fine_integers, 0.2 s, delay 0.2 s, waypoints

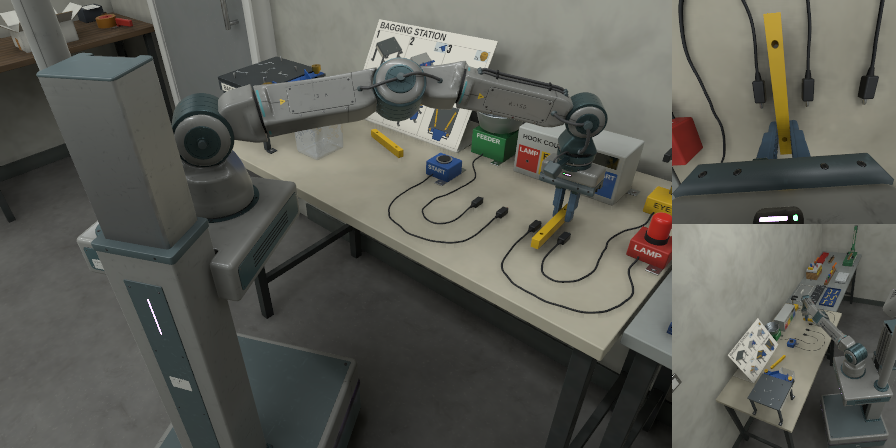R 298 -684 31, 0 -1 -100, 42 91 -1, 15. Base. Camera -704 -568 684, 76 31 -58, 33 -94 -7
29762,-68427,3088,6755,30629,-101,1523,0,0,0

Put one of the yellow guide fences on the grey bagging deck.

30174,-67325,13008,6533,30727,-173,4,-1,0,-8
